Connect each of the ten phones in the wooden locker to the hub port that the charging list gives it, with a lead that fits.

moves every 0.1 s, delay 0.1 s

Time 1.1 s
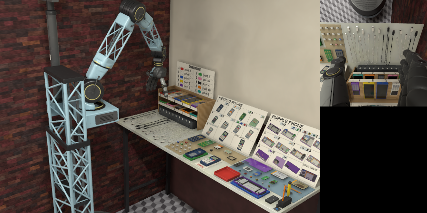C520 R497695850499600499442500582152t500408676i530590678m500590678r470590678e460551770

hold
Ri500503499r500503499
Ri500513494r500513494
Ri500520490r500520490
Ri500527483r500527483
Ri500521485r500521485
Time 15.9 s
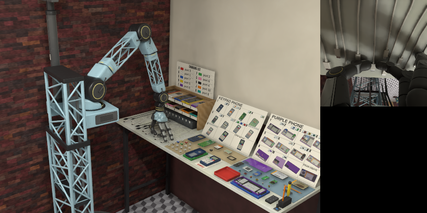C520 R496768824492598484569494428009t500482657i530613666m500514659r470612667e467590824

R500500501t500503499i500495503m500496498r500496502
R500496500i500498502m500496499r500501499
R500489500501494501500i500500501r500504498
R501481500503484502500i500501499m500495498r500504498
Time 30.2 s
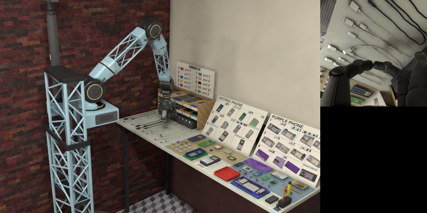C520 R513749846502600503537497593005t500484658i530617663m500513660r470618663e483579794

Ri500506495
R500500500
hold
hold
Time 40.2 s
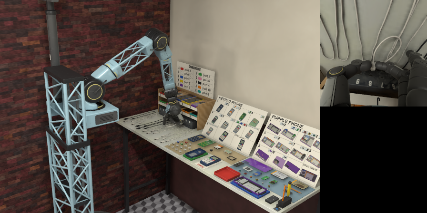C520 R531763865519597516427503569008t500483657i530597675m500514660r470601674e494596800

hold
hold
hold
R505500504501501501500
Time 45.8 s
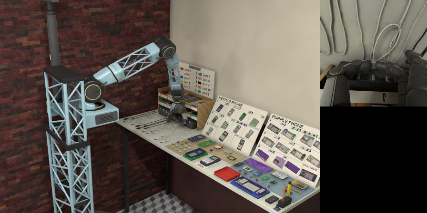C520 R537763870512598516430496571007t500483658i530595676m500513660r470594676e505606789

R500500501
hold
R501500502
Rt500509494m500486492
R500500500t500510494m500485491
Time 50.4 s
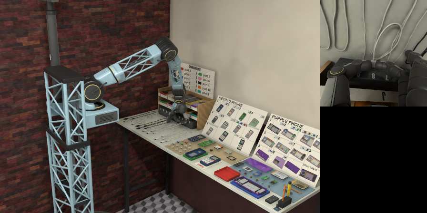C520 R539762871509598517425496565007t500484658i530594676m500514661r470594676e508609786

R504498505
R504499505
R505499505
R504499505
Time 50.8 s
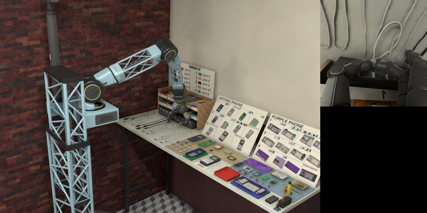C520 R540762872509598517424496565007t500484658i530594676m500514661r470594676e508609786

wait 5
R502499505
R502499506
R502499507
hold
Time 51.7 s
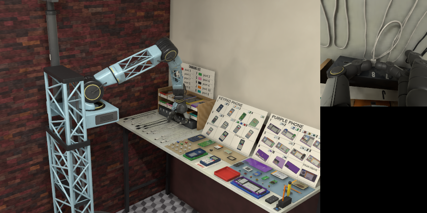C520 R540762872509598517424496564007t500484658i530594676m500514661r470594676e508610786

hold
R501500504500501500500t500514491m500478485
R500500502500500500500t500511493m500481488
R499501502t500510494m500483490
Rt500507496m500488493
Rt500502499m500496498
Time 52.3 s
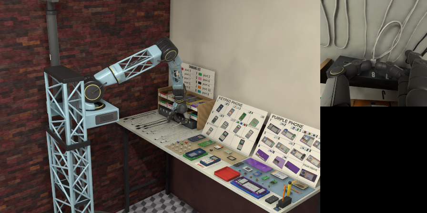C520 R540762872510598517423496564007t500483658i530594676m500514661r470594676e508609786

Rt500499500m500501500
R499500503
Rt500499500m500502500
Rt500499500m500502500
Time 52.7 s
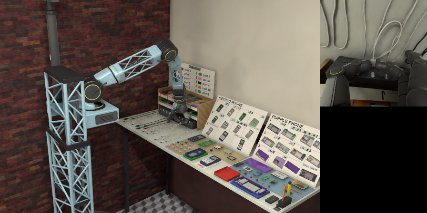C520 R539762872509598517423496564009t500482659i530594676m500514661r470594676e508609786

Rt500497500m500503500
Rt500497500
Rt500497500m500502500
Rt500497500
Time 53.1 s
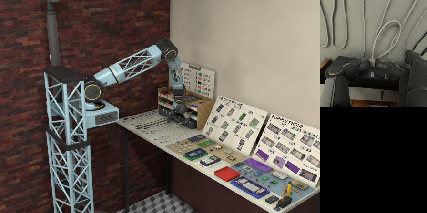C520 R539762872509598517423496564014t500480658i530594676m500517661r470594676e508609786

R500500500499501500500
R493502494499505500500
R487504489498509501500t500502500i500530481m500497499r500530481
R488504490499508501500t500506500m500494499
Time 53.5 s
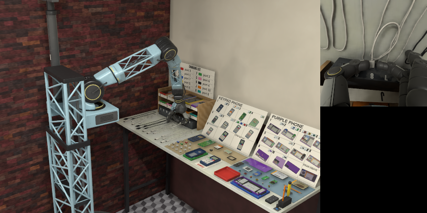C520 R537763870510598515427497569015t500478658i530602673m500517661r470602673e506607788

Ri500523484
Rt500501499m500498499
Rt500503498i500499501m500496498r500499501
Rt500502500i500501499m500499500r500501499
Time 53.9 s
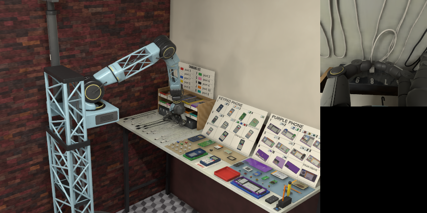C520 R535764869510598515430496571006t500483657i530624658m500512659r470624658e505606789

Rt500500499i500501500m500499500
Rt500502499i500497503m500496499r500497502
Rt500504498i500493506m500493497r500493506
Ri500491508m500493496r500492506
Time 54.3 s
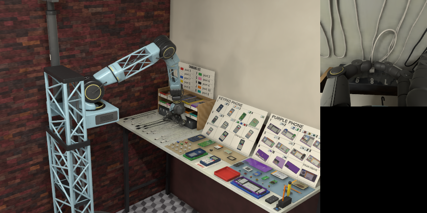C520 R535764869510598515430496571001t500484657i530623659m500509659r470622659e505606789

Rt500501501i500504496m500504502r500504497
Rm500506503
Ri500505496
Rt500500501i500505496m500502501
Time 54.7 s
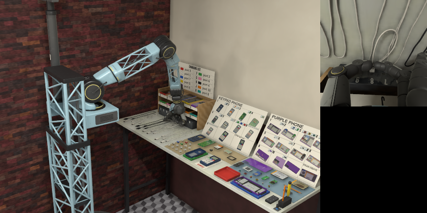C520 R535764869510598515430496571003t500486658i530620661m500512660r470624657e505606789

R500499501i500505496
R501499503499500500500
R502498504
R503499505
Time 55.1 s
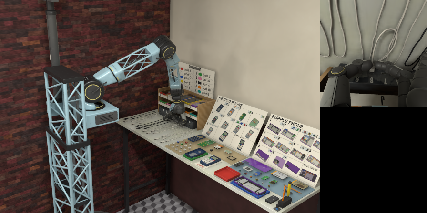C520 R535763870510599514430497571004t500485658i530624657m500512660r470625657e505606789

R504499506
R505499507t500501499
R507499508
R508498508t500502499
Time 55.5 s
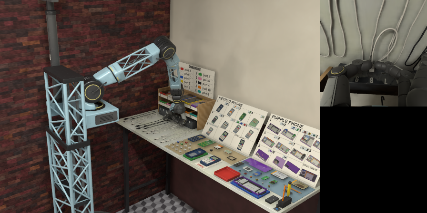C520 R536763870510599514430497572004t500485658i530625657m500512660r470625657e505607790

R508499508
R508499508
R500501501500500500500
R499500501
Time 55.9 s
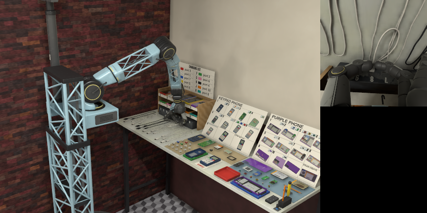C520 R536763871510599513431497572002t500487657i530625657m500512660r470625657e505607790

R500500501500499500500
Rt500500501
hold
hold
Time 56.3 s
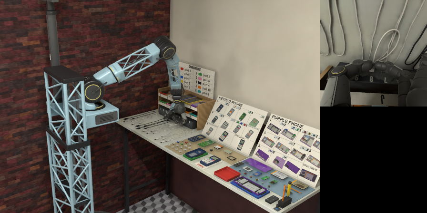C520 R536763871510599514430497571003t500486658i530625657m500512660r470625657e505607790

R500495502t500498501m500501500
R499490501501499499500t500494501m500505500
R490483495t500489501m500508499
R480480486500501500500t500489501m500507500
R467482478500511503500t500494499
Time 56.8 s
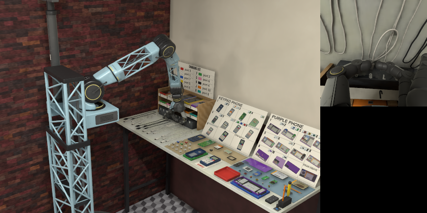C520 R534759870510598515430497571015t500479659i530625657m500518660r470625657e502600789

R461485475501522506500t500499499
R462489477501535508500m500501500
R468492479501544510500
R472495482501549511500t500501500
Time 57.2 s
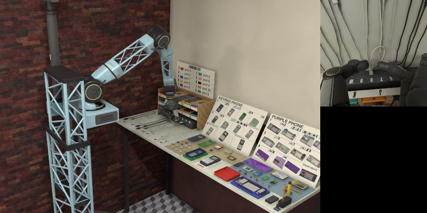C520 R519753861508599513459491591021t500476658i530625657m500521660r470625657e492587791

R474497483500550511500
R475497484499549511500
R476497484498549511500
R477498484498549510500
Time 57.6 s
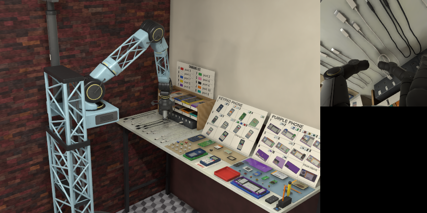C520 R510752855503599511520489597021t500477658i530625657m500521660r470625657e486582794

R477498486497550509500e487491507
R477499486496550509500e487492507
R478499486495549509500
R478500486495549509500
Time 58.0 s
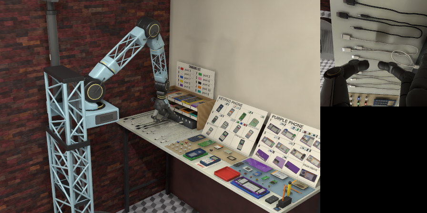C520 R500751848495600507584500554021t500477658i530625657m500521660r470625657e479578798

R479500488494549508500
R480501487493549508500
R481502488493549507500
R482503489492549507500
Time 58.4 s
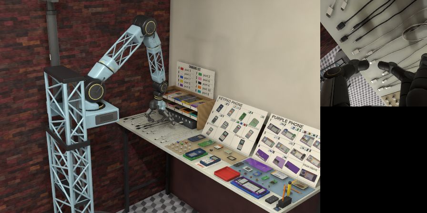C520 R491751843488599504598512487021t500477658i530625657m500521660r470625657e473576802

R483504490491548506500
R485505492491544506500
R487505493492538505500
R491505495493532504500
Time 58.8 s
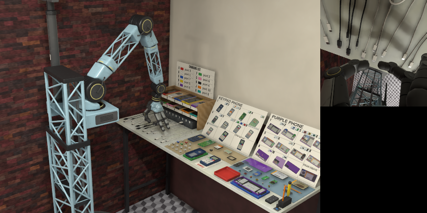C520 R484752839482598502569514429021t500477658i530625657m500521660r470625657e469576808

R493505496494525503500
R494506497496515502500
R495506498
R497505498
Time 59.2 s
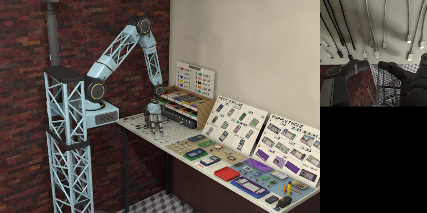C520 R481755838479598501543511411021t500477658i530625657m500521660r470625657e467578812

R497503499
hold
R499501500
hold
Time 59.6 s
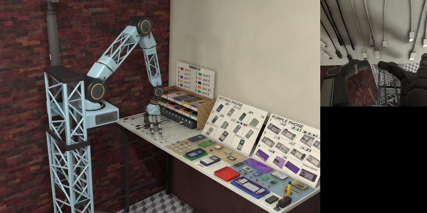C520 R480756838479598501544511411021t500477658i530625657m500521660r470625657e468578812

hold
hold
R497502491
R494505484
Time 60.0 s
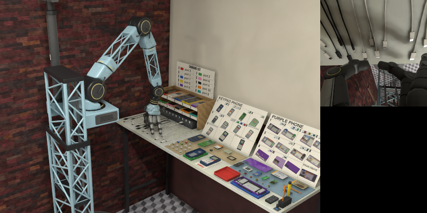C520 R480756837479598501544511411020t500477658i530625657m500521660r470625657e468578812

R494509482
R496512487501501499500
R498515493
R498514496
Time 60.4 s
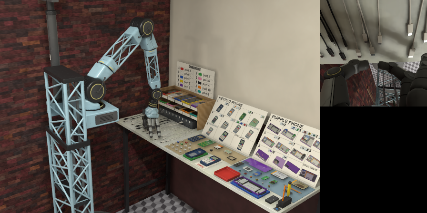C520 R478760832480598502544511411020t500477658i530625657m500521660r470625657e471580810

R499511498
R500508500
R499504503
R497501506
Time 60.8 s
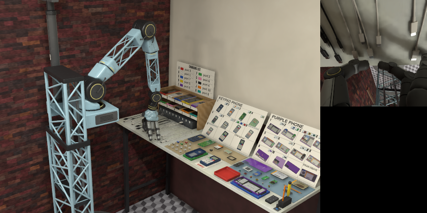C520 R478764831480598502544511411021t500477658i530625657m500521660r470625657e475584811

R495499509e497501504
R495500511
R495500512
R494500513
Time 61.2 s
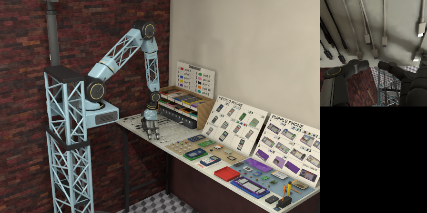C520 R476764835480598502544511411020t500477658i530625656m500521660r470625657e474584812

R493499513i500499501
R494500512
R495500510
R496500508
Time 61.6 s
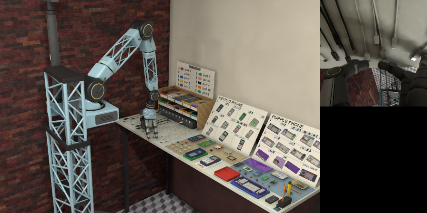C520 R474764840480598502544511411021t500477658i530625656m500521660r470625657e470584817

R498500505
hold
hold
hold
hold
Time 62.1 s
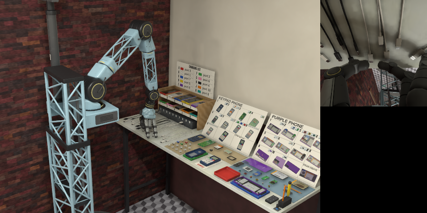C520 R473764842480598502544511411021t500477658i530625657m500521660r470625657e469584817

R501495498
R503490496
R511485492
R521483487
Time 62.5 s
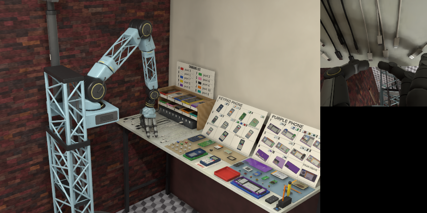C520 R474762841480598502544511411020t500477658i530625657m500521660r470625657e469583816

R536484478498504500500
R546487471497509500500
R547493468494513499500
R540500470492514498500
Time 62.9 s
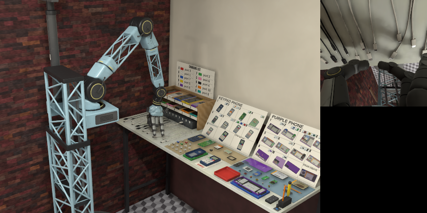C520 R491756829481598501534507406021t500477658i530625657m500521660r470625657e471579809

R525508476491510497500
R511514481493506497500
R501514488495502498500
R497510494
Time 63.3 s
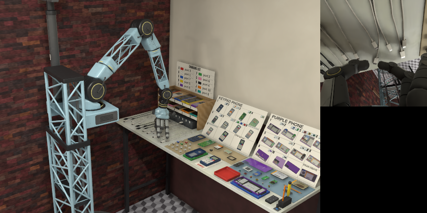C520 R497759822483598494524498403021t500477658i530625657m500521660r470625657e471582813

R496505499
R497503499
hold
R498501499
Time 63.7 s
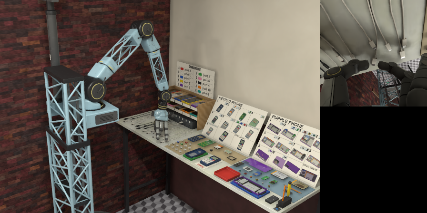C520 R496762821483598492524497403021t500477658i530625657m500521660r470625657e471584815

hold
hold
hold
R500507498500507500500
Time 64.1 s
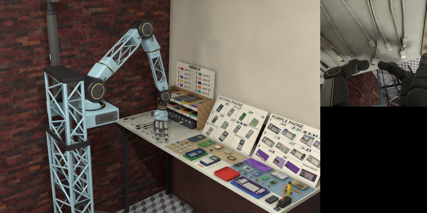C520 R496762821483598492524497403021t500477658i530625657m500521660r470625657e471584815

R499514496499512499500
R499517496499510499500
R499514498
R499510499500501500500
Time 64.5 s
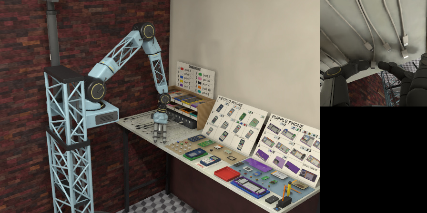C520 R495767819483598493513495401021t500477658i530625657m500521660r470625657e474588817

R500508499t500502500m500498500
R500504500t500505500m500495500
Rt500504501
Rm500495500
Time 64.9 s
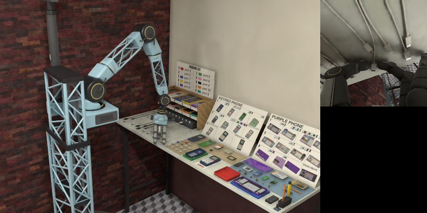C520 R495768820483598494513496401015t500479657i530625657m500518660r470625657e475589817

Rt500503501m500495500
Rm500500501
Rt500499500i500499501m500499499
Rt500500499i500495504m500497498r500496503
Ri500493506r500493506
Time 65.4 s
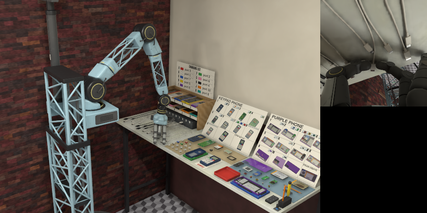C520 R495769820484598494513496401011t500481657i530624658m500515660r470624657e475589817

Ri500493506m500496499r500493506
Rt500501501i500492506r500492506
hold
hold
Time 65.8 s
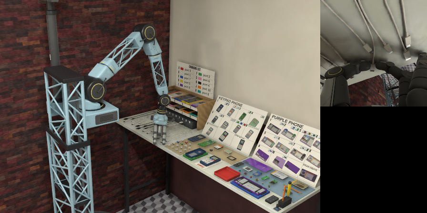C520 R495769819484598493513495401010t500481656i530620661m500514659r470615665e474589817

Ri500492506r500495503
R500502500t500503500m500496499
R500500500i500493505r500499501
R501497500501500500500i500495504m500496498r500503498
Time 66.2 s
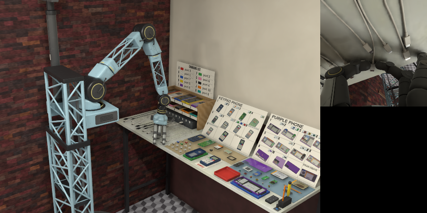C520 R495768819484598493513495401010t500481657i530618662m500514660r470609669e474589818

R500495500i500496503
R500486500t500503499m500495498r500503498e497488491
R501473501t500503499r500502498e488478490
R504459502502493501500t500504498m500495498r500501499e483468484
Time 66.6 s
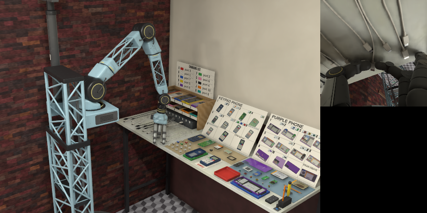C520 R495766819484598493512495401008t500481657i530614665m500513659r470613666e473587816

R506451504504482502500t500505498i500497502m500494498r500498501e484463475
R510454505507468503500m500493497r500497503
R513464506510457503500t500506497i500496502r500496503
R514475507512451503500t500507497i500496502m500491496r500496502
